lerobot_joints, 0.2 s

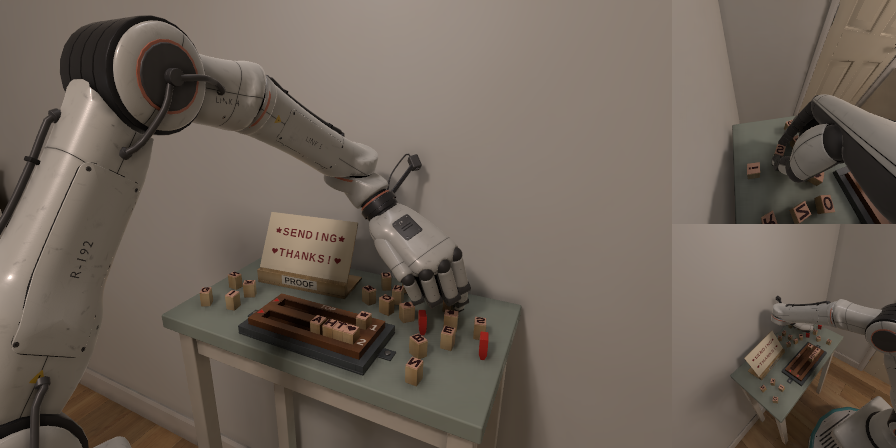R joints -17 27 91 -71 86 124, 697 6 854, 39 -11 -91, -25 -97 1, 7, tips 21 46 176, 23 86 178, 9 62 98, -14 58 87, -30 57 78. Torso joints 352. Base. Camera 115 -397 1238, 60 73 -33, 77 -64 -3
{"j1.pos": -16.9, "j2.pos": 26.7, "j3.pos": 91.2, "j4.pos": -71.0, "j5.pos": 85.8, "j6.pos": 123.6, "grip.pos": 5, "thumb_x.pos": 21.3, "thumb_y.pos": 45.7, "thumb_z.pos": 176.1, "index_x.pos": 22.5, "index_y.pos": 85.6, "index_z.pos": 178.0, "middle_x.pos": 9.1, "middle_y.pos": 62.1, "middle_z.pos": 97.6, "ring_x.pos": -13.8, "ring_y.pos": 57.9, "ring_z.pos": 86.9, "little_x.pos": -30.4, "little_y.pos": 56.7, "little_z.pos": 78.5, "t1.pos": 352.2, "forward.pos": 0.0, "left.pos": 0.0, "turn_left.pos": 0.0}

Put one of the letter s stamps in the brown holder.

{"j1.pos": -16.8, "j2.pos": 25.1, "j3.pos": 90.9, "j4.pos": -71.0, "j5.pos": 86.7, "j6.pos": 121.3, "grip.pos": 0, "thumb_x.pos": 22.3, "thumb_y.pos": 56.6, "thumb_z.pos": 173.1, "index_x.pos": 23.6, "index_y.pos": 76.1, "index_z.pos": 175.1, "middle_x.pos": 9.1, "middle_y.pos": 62.7, "middle_z.pos": 93.5, "ring_x.pos": -13.8, "ring_y.pos": 58.9, "ring_z.pos": 83.4, "little_x.pos": -30.4, "little_y.pos": 57.7, "little_z.pos": 75.5, "t1.pos": 352.4, "forward.pos": 0.0, "left.pos": 0.0, "turn_left.pos": 0.0}
